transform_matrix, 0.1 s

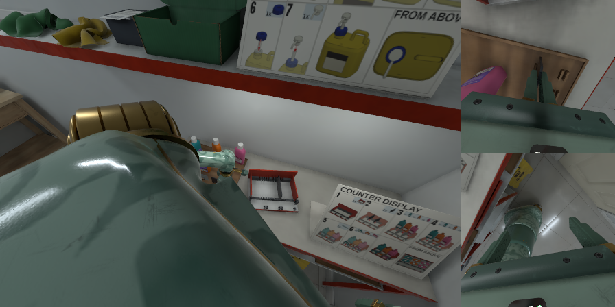R 326 -249 187, 0 0 -100, 0 -100 0, 110. L 246 392 58, 0 0 -100, -83 -56 0, 6. Base. Head 57 51. Camera 54 63 791, 34 52 -78, 84 -55 0
right matrix: 1.000 -0.001 -0.001 0.326 -0.001 -1.000 0.000 -0.249 -0.001 0.000 -1.000 0.187; gripper: 0.110
left matrix: 0.561 -0.828 -0.003 0.246 -0.828 -0.561 -0.003 0.392 0.001 0.004 -1.000 0.058; gripper: 0.006
base: 0.000 0.000 0.000
head: 0.993 0.899

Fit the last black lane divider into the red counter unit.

left matrix: 0.562 -0.827 0.000 0.246 -0.827 -0.562 -0.002 0.392 0.001 0.001 -1.000 0.057; gripper: 0.000
head: 0.992 0.898
